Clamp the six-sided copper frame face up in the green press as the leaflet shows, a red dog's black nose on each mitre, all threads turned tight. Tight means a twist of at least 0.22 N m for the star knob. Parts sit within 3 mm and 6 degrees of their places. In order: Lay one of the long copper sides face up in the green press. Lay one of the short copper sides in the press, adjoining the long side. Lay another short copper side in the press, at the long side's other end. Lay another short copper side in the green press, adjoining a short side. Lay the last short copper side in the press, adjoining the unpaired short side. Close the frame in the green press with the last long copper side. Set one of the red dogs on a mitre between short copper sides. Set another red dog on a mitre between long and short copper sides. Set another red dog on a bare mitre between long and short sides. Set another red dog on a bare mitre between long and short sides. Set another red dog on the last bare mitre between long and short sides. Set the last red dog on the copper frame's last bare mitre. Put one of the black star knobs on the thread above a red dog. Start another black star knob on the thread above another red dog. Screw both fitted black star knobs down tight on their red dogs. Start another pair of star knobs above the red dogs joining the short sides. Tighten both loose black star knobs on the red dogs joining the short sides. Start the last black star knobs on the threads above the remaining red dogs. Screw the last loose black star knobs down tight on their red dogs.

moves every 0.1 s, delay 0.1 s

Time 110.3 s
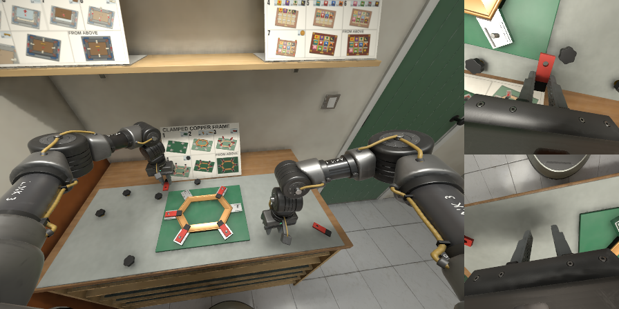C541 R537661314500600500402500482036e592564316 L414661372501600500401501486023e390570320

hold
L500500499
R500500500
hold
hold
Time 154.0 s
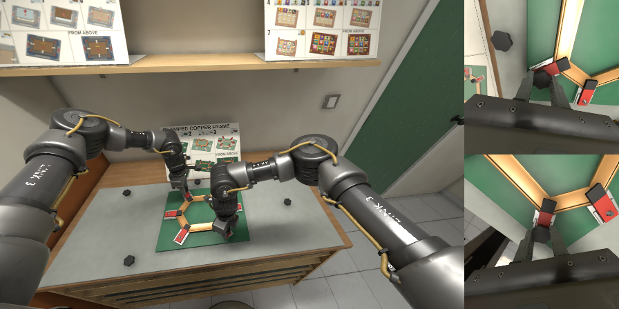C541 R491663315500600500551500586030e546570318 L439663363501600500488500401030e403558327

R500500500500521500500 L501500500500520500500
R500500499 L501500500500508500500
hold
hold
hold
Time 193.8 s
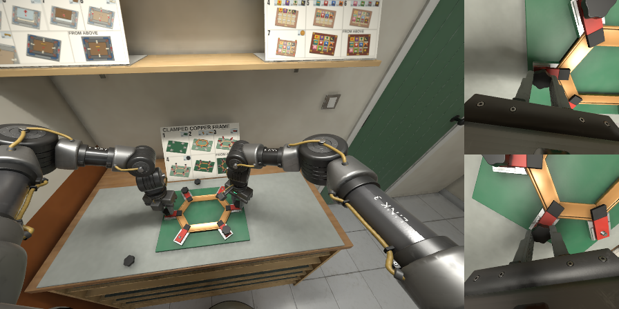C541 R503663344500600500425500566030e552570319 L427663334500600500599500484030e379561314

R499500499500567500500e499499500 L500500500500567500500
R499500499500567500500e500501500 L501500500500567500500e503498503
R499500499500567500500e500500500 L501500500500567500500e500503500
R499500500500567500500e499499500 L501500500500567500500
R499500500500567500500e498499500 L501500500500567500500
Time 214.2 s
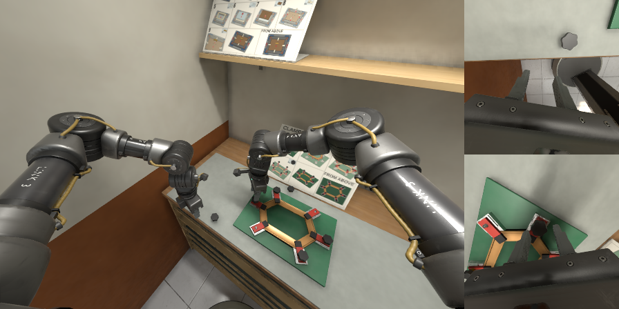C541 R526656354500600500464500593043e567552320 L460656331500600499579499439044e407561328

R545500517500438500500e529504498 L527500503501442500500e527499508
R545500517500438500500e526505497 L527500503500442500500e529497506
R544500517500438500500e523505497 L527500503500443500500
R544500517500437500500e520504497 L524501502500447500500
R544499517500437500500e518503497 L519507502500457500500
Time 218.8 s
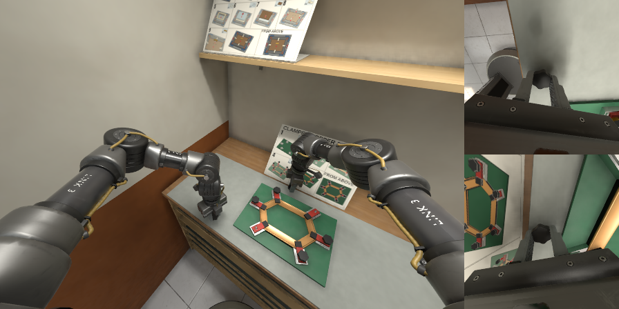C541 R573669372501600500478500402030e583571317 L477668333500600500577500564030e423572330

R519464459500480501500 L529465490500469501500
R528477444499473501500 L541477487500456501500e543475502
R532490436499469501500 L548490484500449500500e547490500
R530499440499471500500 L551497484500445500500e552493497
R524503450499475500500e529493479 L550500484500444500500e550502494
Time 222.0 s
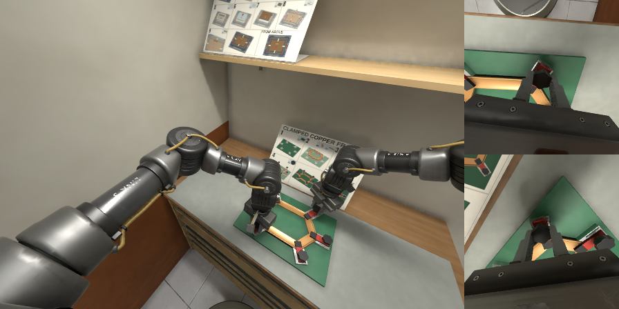C541 R589663339500600500533500406030e621557301 L521663320500600500429500570030e466569325

R500501500500555500500 L501501500500555500500
R500501500500564500500 L501501500500564500500
R500501499500567500500 L501501499500567500500e509482497
R499501499500568500500e504511496 L501501499500568500500
R499501499500567500500 L500501499500567500500e505490499
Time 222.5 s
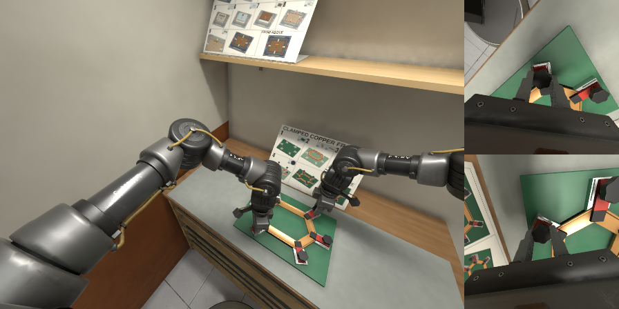C541 R589663339500600500439500420030e623563299 L522662320500600500518500598030e471560324

R499501499500567500500 L500501499500567500500e502496500
R499501499500567500500 L500501499500567500500e501499500
R499501499500566500500 L500501499500567500500e500502501
R499501499500567500500 L500501499500568500500e500501500
R499501499500567500500 L500501499499568500500e500501500
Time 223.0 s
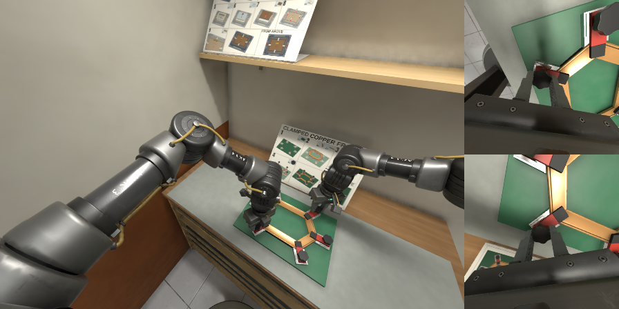C541 R589663339500600500400500508030e624567297 L521663319500600500593500538030e471559324

R499501499500567500500 L500501499500567500500e500501501
R499501499500567500500e501506498 L500501499500567500500e500501500
R499501499500567500500e500501500 L500501499499567500500e501501500
R499501500500567500500 L500501499500567500500e499503501
R499501500500567500500e500500500 L499501499500567500500
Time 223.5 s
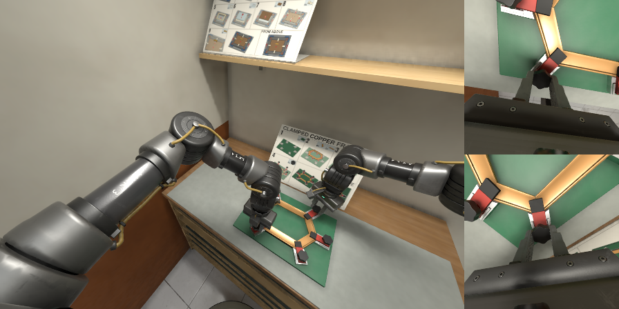C541 R589663339500600500463500593030e625570296 L521663319500600500575500433030e471559324

R499501500500567500500e500499500 L499501500500567500500e500501500
R499501500500566500500 L500501500500567501500e501503501
R499501500500567500500e500501500 L500501500500567501500e501504500
R499501500500567500500 L500501500500567500500e500501501
R499501500500567500500e499498501 L500501500500566500500e500500500
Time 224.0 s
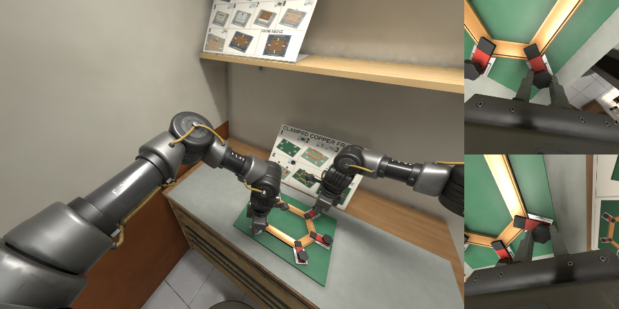C541 R589663339500600500567500574030e625571296 L521663320500600500473500404030e471559324

R499501500500564500500e499498501 L500501500500564500500e500499500
R499501500500551500500 L500501500500551500500
R499501500500536500511 L500501500500536501511
R499501500500519500500 L500501500500519501500
L500501500500508500500
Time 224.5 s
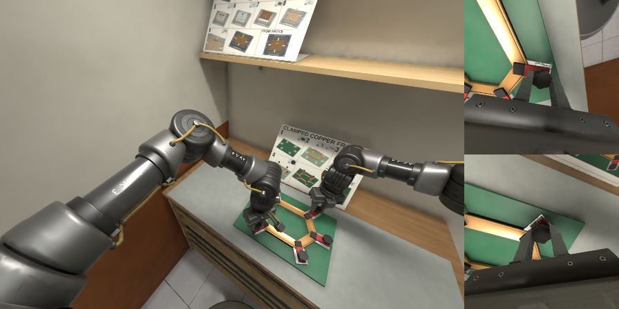C541 R589663339500600500600500491030e625571296 L521663320500600500407500463030e471557324

R500500500500501500500
R500500500
hold
hold
R500499500500490500500 L500499500500489500500
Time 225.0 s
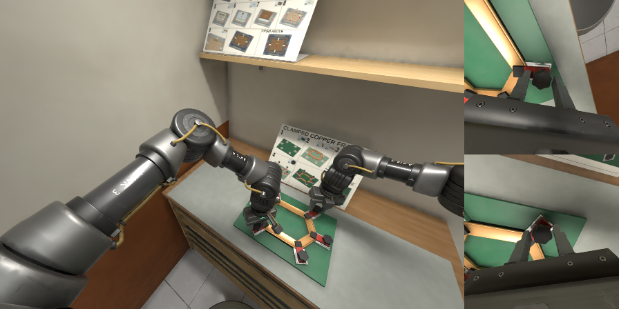C541 R589663339500600500599500485041e625571296 L521663319500600500405500470041e472557324

R500499500500477500500 L500499500500476500500
R500499500500458500500 L499499500500458500500
R500500499500444500500e499491502 L500500499500444500500
R499499500500435500500 L499500500500435500500
R500499500500433500500 L500501500500433500500
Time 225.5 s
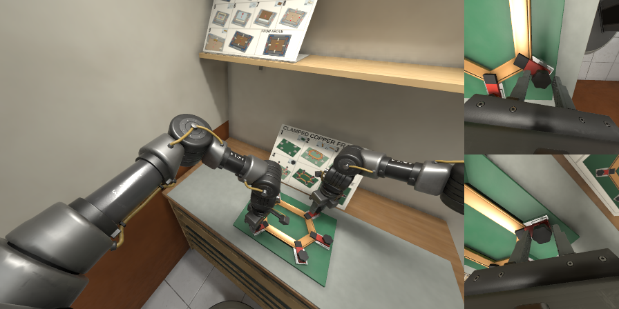C541 R589664339500600500591500542041e625570297 L521663319500600500438500422041e470561324

R500500500500433500500e497489504 L500501500500433500500
R500500500500433500500 L500500499500433500500
R499500500500433500500 L499500500500433500500e496514501
R499499500500433500500 L499500500500434501500e497507500
R500499500500433500500 L500500500501434501500e502500499
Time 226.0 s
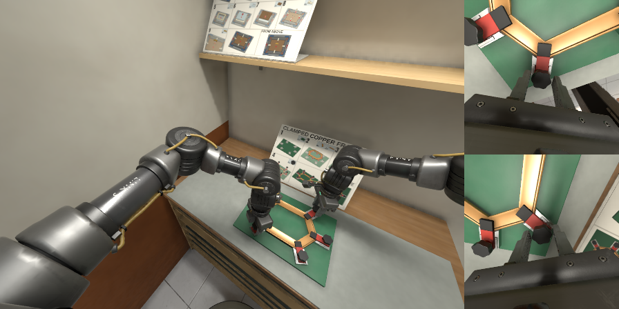C541 R589663339500600500502500600041e623565298 L521663319500600500543499410041e466570325

R500499500500434500500 L501500499501434500500e502502499
R500500499500433500500 L501500499501433500500e502498499
R500500499500433500500 L500500500500433500500e500499500
R500500500500433500500 L499500500500433500500e501498500
R500500500500433500500e498496500 L499500500500433500500e500502500
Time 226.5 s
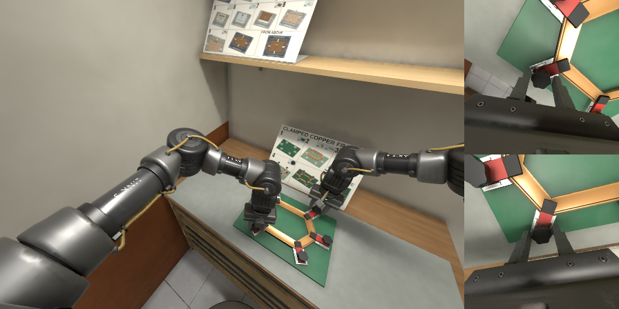C541 R589663339500600499407500536041e621558301 L521663319500600500600500509041e466570325

R500499501500433500500 L500499500500432500500e500501500
R500501499500433500500e502502499 L500500499500433500500e500500500
R500499500500434501500e502501498 L500499500500434500500e500500500
R500500499500433500500e503503498 L500500500500433500500e500498500
R500499500500433500500e501500499 L500500500500433500500e500500500
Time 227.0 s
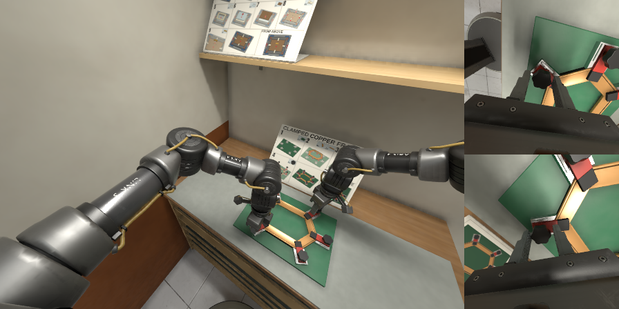C541 R589663339500600500419500441041e621558301 L521663319500600500546500589041e466570325

R500500500500433500500e500500500 L500500500500433500500e501498500
R500500500500433500500e501499499 L499500500500433500500e500504500
R500500500500436500500e501501499 L500500500500436500500e499500500
R500500500500447500500 L500500499500447500500
R500500500500462500483 L500500499500462500483
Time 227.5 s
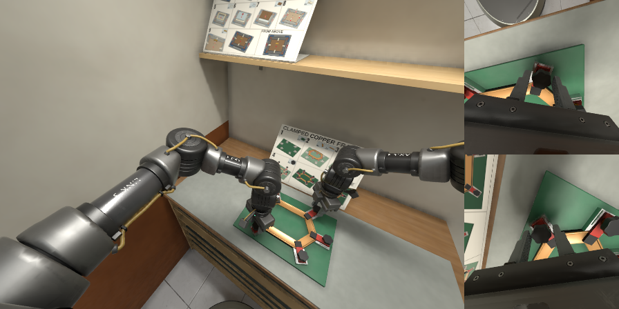C541 R589663339501600500515500401041e621558301 L521663320500600500442500582041e466570325

R499499500500480500500 L500500500500480500500
hold
R499500500 L500500499500499500500
hold
L500500500500500500492
R500500500500502500492 L500500500500502500500
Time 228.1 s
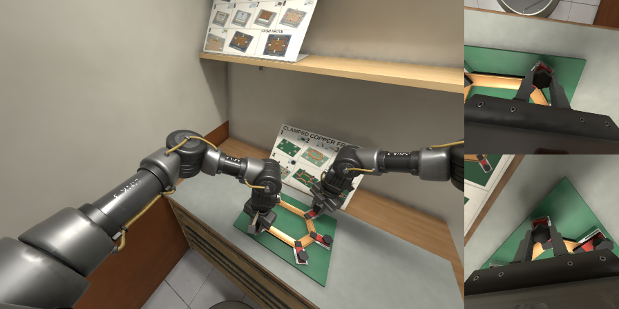C541 R589663339500600500540500408030e620557301 L521663320500600500423500564030e466572325

R500500500500510500500 L500500500500511500500e502494500
R500500500500523500500 L500500500500523500500
R500500500500541500500 L500500500500541500500
R500500500500556500500 L500500500500555500500
R500500500500564500500 L500500500500564500500e508483499
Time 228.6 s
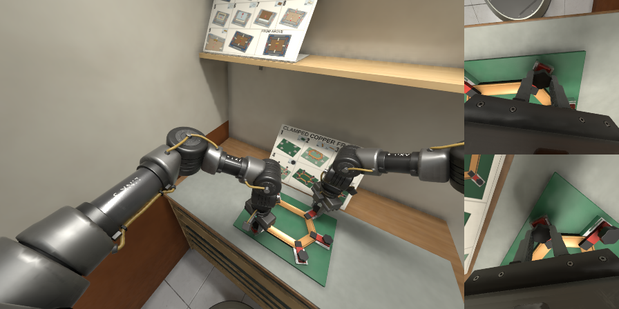C541 R589663339501600500512500401030e621558300 L521663320500600500445500583030e467569325

R500500499500566500500 L500500500500567500500
R500500499500566500500e504510496 L500500500500567500500e509479497
R500500499500567500500 L500500500500567500500
R500500499500567500500 L500500500500566500500e506488498
R500500499500567500500 L500500500500566500500e502496500
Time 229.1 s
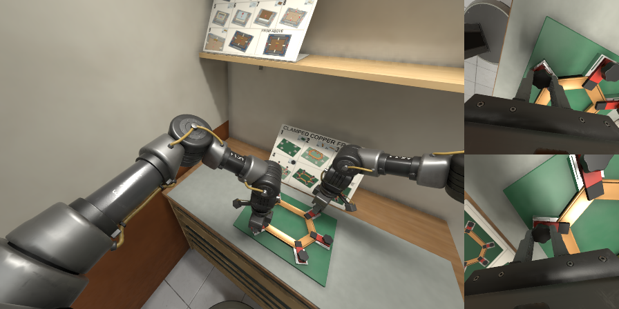C541 R589663339500600500418500443030e623564298 L521663319500600500548500588030e470560324

R499500499500567500500 L500500500500567500500e500500501
R499500499500567500500 L500500500500567500500e500500501
R499500499500567500500 L500500500500567500500e500499501
R499500499500566500500e501508498 L500500500500567500500e501500500
R499500499500566500500e501505498 L500500500500567500500e500498500
